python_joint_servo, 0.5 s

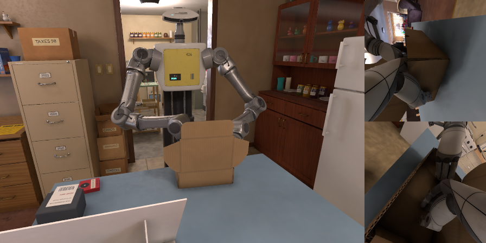R joints 34 24 -51 97 41 -70 -27, 587 -42 24, 19 -23 -95, 13 97 -21, 21, tips 16 32 134, 24 70 135, 7 69 135, -11 70 132. L joints 18 38 -52 104 22 -26 -44, 608 115 34, 76 -3 -65, 2 100 -2, 10, tips 17 -39 132, 25 -65 134, 6 -65 134, -11 -66 130. Torso joints 839. Base. Camera 1403 -227 542, -94 16 -31, 18 98 -2
right.servo_j([0.594, 0.410, -0.897, 1.700, 0.716, -1.228, -0.478])
right.gripper.move(0.021)
right.move_thumb(0.016, 0.032, 0.134)
right.move_index(0.024, 0.070, 0.135)
right.move_middle(0.007, 0.069, 0.135)
right.move_ring(-0.011, 0.070, 0.132)
left.servo_j([0.312, 0.661, -0.903, 1.822, 0.378, -0.453, -0.765])
left.gripper.move(0.010)
left.move_thumb(0.017, -0.039, 0.132)
left.move_index(0.025, -0.065, 0.134)
left.move_middle(0.006, -0.065, 0.134)
left.move_ring(-0.011, -0.066, 0.130)
torso.move(0.839)
base.move(0.000, 0.000, 0.000)

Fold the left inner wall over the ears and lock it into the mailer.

right.servo_j([0.592, 0.403, -0.910, 1.674, 0.715, -1.220, -0.486])
right.gripper.move(0.034)
right.move_thumb(0.015, 0.032, 0.134)
right.move_index(0.031, 0.095, 0.138)
right.move_ring(-0.011, 0.069, 0.132)
left.servo_j([0.309, 0.631, -0.908, 1.755, 0.363, -0.415, -0.785])
left.gripper.move(0.000)
left.move_thumb(0.018, -0.053, 0.128)
left.move_index(0.024, -0.058, 0.132)
left.move_middle(0.006, -0.063, 0.133)
left.move_ring(-0.011, -0.067, 0.130)
torso.move(0.837)
